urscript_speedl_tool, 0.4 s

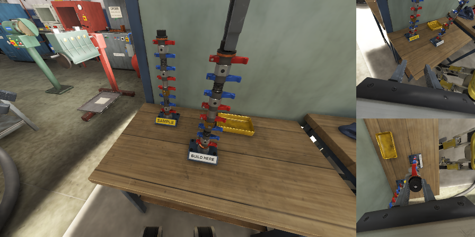R 105 44 288, 0 100 0, -15 0 -99, 30. L -373 141 213, 63 65 44, 57 0 -82, 46. Base. Head 0 42. Camera 445, 0 66 75, 100 0 0

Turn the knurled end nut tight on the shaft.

speedl(in_tool([0.001, 0.001, 0.000, 0.01, 0.00, 0.00]), a=5) # right
rq_move(112) # right
speedl(in_tool([0.000, 0.000, 0.000, 0.00, 0.00, 0.00]), a=5) # left
rq_move(148) # left
set_base([0.000, 0.000, 0.000])
set_head([0.00, 0.00])
